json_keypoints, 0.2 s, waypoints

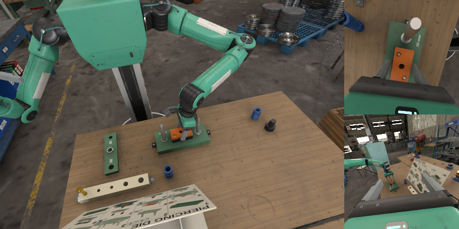R 500 -273 418, 37 91 -16, 93 -38 2, 110. L 506 222 63, 0 -23 -97, -100 -1 0, 62. Base. Camera 963 132 697, -67 9 -74, 21 97 -8
{"right": {"points": [455.1, -382.2, 437.6, 439.8, -248.2, 416.8, 560.2, -297.2, 419.2]}, "left": {"points": [505.8, 249.9, 179.5, 465.0, 221.6, 62.9, 546.8, 222.1, 62.9]}, "base": [0.0, 0.0, 0.000]}

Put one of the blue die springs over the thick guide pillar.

{"right": {"points": [454.9, -382.2, 437.8, 439.7, -248.2, 417.0, 560.1, -297.2, 419.5]}, "left": {"points": [506.8, 250.0, 204.3, 465.9, 220.7, 88.0, 547.7, 221.6, 87.7]}, "base": [0.2, 0.1, 0.000]}
